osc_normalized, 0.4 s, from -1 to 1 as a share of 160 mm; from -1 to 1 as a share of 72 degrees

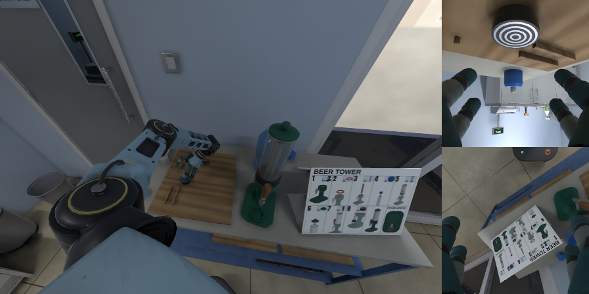R 365 -190 613, 0 0 -100, 0 100 0, 112, tips 19 -66 131, 19 66 131, -19 66 131, -19 -66 131. L 337 524 91, -69 34 -64, -44 -90 1, 81, tips 19 49 131, 19 -48 131, -19 -48 131, -19 48 131. Base. Head 41 42. Camera 116 56 706, 55 49 -68, 66 -75 0

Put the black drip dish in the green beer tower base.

[0.000, 0.000, 0.000, 0.000, 0.000, 0.000, -1.00, 0.000, 0.000, 0.000, 0.000, 0.000, 0.000, 0.000, 0.000, 0.000, 0.000, 0.000, 0.000, -0.001, -0.001, -0.020, 0.000, 0.000, 0.000, -0.42, 0.000, -0.019, 0.001, 0.000, 0.017, 0.000, 0.000, 0.020, 0.000, 0.000, -0.020, 0.000, 0.000, 0.000, 0.000, 0.000, 0.000]
